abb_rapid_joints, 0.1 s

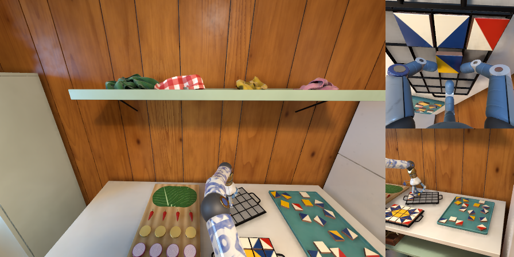R joints -21 71 -54 56 42 66 -15, 696 -58 43, 7 -22 -97, 99 -6 9, 41, tips 0 -34 134, 25 16 134, -19 10 130. Torso joints 503. Base. Camera 33 155 768, 93 3 -35, 4 -100 0
MoveAbsJ [-21.5,70.8,-54.3,55.6,41.9,66.0,-15.1], vmax, fine, tool0;
g_MoveTo 40.7;
Set_thumb [0.0,-34.1,134.4];
Set_index [25.1,15.7,133.8];
Set_middle [-18.7,10.4,129.6];
Set_torso [503.0];
Set_base [0.0,0.0,0.0];

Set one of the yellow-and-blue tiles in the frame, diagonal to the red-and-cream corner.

MoveAbsJ [-21.4,72.2,-54.5,54.2,41.5,66.4,-13.3], vmax, fine, tool0;
g_MoveTo 25.7;
Set_thumb [0.0,-27.6,131.5];
Set_index [19.9,6.9,129.7];
Set_middle [-18.9,10.4,129.6];
